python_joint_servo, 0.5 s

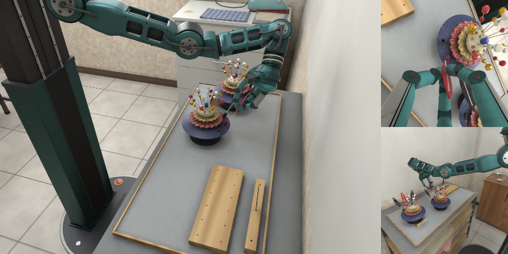R joints -17 64 38 -42 -112 -128, 567 78 160, -47 -14 -87, -50 86 13, 0, tips 0 -6 151, 9 5 154, -5 3 152. Torso joints 657. Base. Camera 638 -674 675, -24 74 -63, 95 30 -1
arm.servo_j([-0.297, 1.110, 0.670, -0.734, -1.957, -2.239])
arm.gripper.move(0.000)
arm.move_thumb(0.000, -0.006, 0.151)
arm.move_index(0.009, 0.005, 0.154)
arm.move_middle(-0.005, 0.003, 0.152)
torso.move(0.657)
base.move(0.000, 0.000, 0.000)

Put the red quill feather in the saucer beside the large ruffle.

arm.servo_j([-0.297, 1.150, 0.551, -0.711, -1.932, -2.212])
arm.move_thumb(0.000, 0.002, 0.147)
arm.move_index(-0.008, -0.005, 0.144)
arm.move_middle(0.007, -0.005, 0.144)
